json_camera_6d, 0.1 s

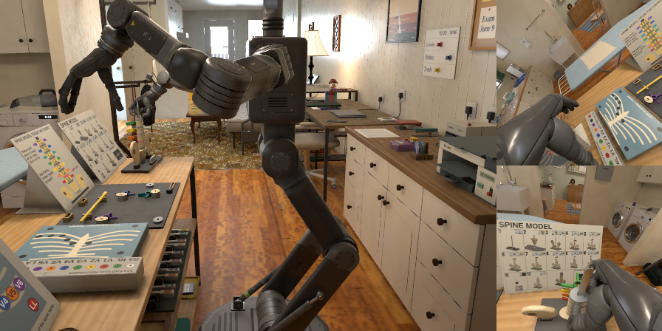R -512 -223 1918, -15 97 -17, -91 -7 41, 26, tips 16 19 106, 16 75 107, 6 44 74, -10 40 66, -22 40 58. L -366 -139 975, 3 97 24, 100 -4 3, 96, tips 15 12 123, 21 -106 124, 4 -106 125, -13 -107 122, -28 -104 102. Base. Camera 1297, -2 -96 -27
{"right": {"position": [-0.512, -0.223, 1.918], "rotation": [-0.388, -0.213, -0.897, -0.909, -0.073, 0.410], "gripper": 0.026, "thumb": [0.016, 0.019, 0.106], "index": [0.016, 0.075, 0.107], "middle": [0.006, 0.044, 0.074], "ring": [-0.010, 0.040, 0.066], "little": [-0.022, 0.040, 0.058]}, "left": {"position": [-0.366, -0.139, 0.975], "rotation": [-0.035, -0.238, 0.971, 0.999, -0.040, 0.026], "gripper": 0.096, "thumb": [0.015, 0.012, 0.123], "index": [0.021, -0.106, 0.124], "middle": [0.004, -0.106, 0.125], "ring": [-0.013, -0.107, 0.122], "little": [-0.028, -0.104, 0.102]}, "base": [0.000, 0.000, 0.000]}

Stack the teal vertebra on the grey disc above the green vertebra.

{"right": {"position": [-0.512, -0.229, 1.916], "rotation": [-0.389, -0.212, -0.896, -0.909, -0.070, 0.411], "gripper": 0.026, "thumb": [0.016, 0.019, 0.106], "index": [0.016, 0.076, 0.107], "middle": [0.006, 0.044, 0.074], "ring": [-0.010, 0.040, 0.066], "little": [-0.021, 0.040, 0.059]}, "left": {"position": [-0.366, -0.139, 0.975], "rotation": [-0.035, -0.237, 0.971, 0.999, -0.040, 0.026], "gripper": 0.096, "thumb": [0.015, 0.012, 0.123], "index": [0.021, -0.106, 0.124], "middle": [0.004, -0.106, 0.125], "ring": [-0.013, -0.107, 0.122], "little": [-0.028, -0.104, 0.102]}, "base": [0.000, 0.000, 0.000]}
